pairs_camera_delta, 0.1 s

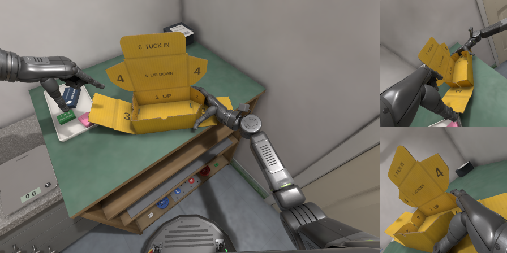R -2 -69 643, -98 15 12, -8 -89 46, 96, tips 15 -37 106, 21 130 107, 4 130 108, -13 131 104, -30 122 86. L -285 -83 471, 16 46 87, -77 61 -19, 66, tips 15 11 124, 15 -98 126, 6 -43 75, -10 -40 66, -21 -39 60. Base. Head -2 52. Camera 1365, -1 -58 -82

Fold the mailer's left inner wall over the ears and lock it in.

R: position x=-2 y=+8 z=+9 rotation rx=-1.6 ry=-2.0 rz=+1.7 thumb thumb_x=-2 thumb_y=+2 thumb_z=+1 index index_x=+0 index_y=-3 index_z=+3 ring ring_x=+0 ring_y=+0 ring_z=+0 little little_x=+0 little_y=-2 little_z=+2 | L: position x=-12 y=+5 z=+15 rotation rx=+4.7 ry=+2.2 rz=-4.6 grip=-14 thumb thumb_x=+0 thumb_y=-12 thumb_z=+1 index index_x=+0 index_y=+8 index_z=-1 middle middle_x=+0 middle_y=+0 middle_z=+1 little little_x=+0 little_y=+0 little_z=+0 | base forward=+0 left=+0 turn_left=+0.0
